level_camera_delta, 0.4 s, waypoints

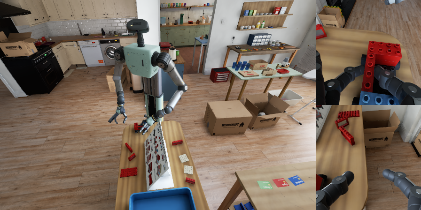R -389 964 994, 5 57 -82, -100 -3 -8, 47, tips 0 -33 144, 23 102 129, 0 31 146, -23 102 129. L -191 1014 980, -82 55 -16, -17 2 99, 9, tips 0 16 144, 23 -85 143, 0 -11 146, -23 -85 143. Base. Camera 1883, -2 61 79, 100 3 0

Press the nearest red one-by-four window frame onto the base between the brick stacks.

R500500499500500500501t500500500i500500500m500500500r500500500 L500500500500500499491t500476488i500496497m500538475r500495496 B500500500
